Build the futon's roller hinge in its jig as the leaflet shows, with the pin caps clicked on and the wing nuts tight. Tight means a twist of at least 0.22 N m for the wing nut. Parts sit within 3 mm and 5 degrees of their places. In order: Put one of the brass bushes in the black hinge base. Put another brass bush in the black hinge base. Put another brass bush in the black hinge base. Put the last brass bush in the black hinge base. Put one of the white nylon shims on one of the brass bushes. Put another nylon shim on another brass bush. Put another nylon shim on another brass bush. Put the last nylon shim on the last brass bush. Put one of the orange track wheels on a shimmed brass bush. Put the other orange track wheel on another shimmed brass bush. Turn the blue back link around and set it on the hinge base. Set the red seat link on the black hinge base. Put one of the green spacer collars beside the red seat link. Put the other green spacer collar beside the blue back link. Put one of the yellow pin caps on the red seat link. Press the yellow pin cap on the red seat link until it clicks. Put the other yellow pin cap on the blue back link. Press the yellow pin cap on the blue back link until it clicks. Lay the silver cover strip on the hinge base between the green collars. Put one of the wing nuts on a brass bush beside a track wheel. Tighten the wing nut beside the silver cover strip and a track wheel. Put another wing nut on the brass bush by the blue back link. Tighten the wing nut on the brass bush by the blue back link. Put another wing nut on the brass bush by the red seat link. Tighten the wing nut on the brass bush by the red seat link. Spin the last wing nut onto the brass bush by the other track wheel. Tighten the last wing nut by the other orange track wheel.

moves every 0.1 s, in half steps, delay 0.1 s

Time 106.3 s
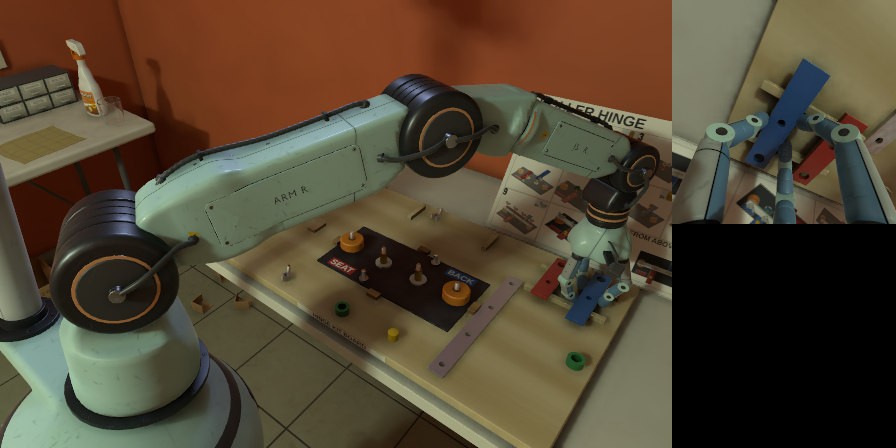C534 R603648415503600497425504566035t500471650i520512647m480513647e524557389

Rt500515496i499500499m499499500
Rt500516495i498501499m499499500
Rt500517495
Rt500517494i498497498m499495499
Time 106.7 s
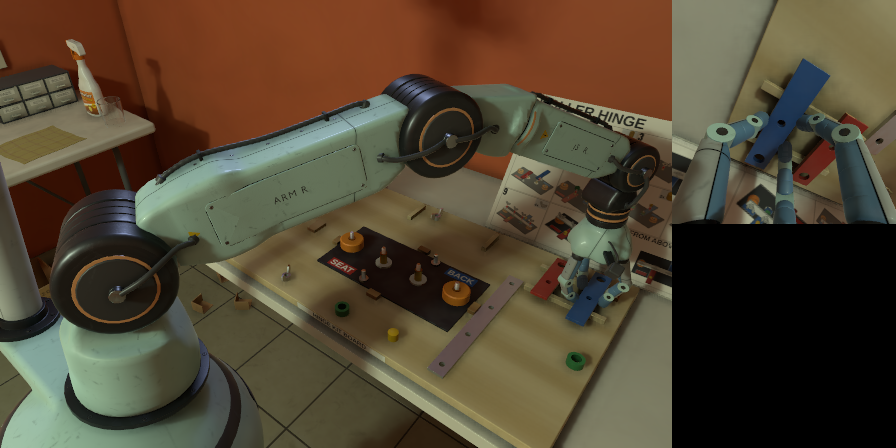C534 R603648414503600497425505566035t500473650i520514647m480514647e524557389

Rt500517493i499492498m500491498
Rt500517493i498490498m503489497
hold
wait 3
R500494500
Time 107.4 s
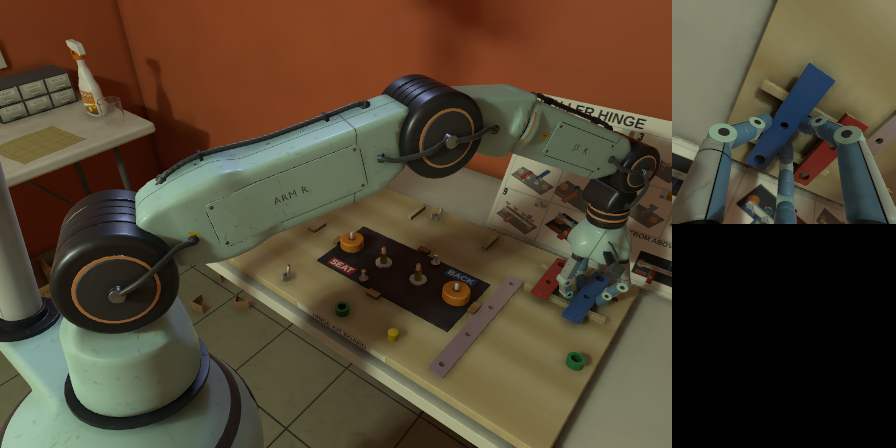C534 R603649415503600497425504566034t500476649i519517646m479516647e524557389

R500488500
R500478500
R500472500
R498466502
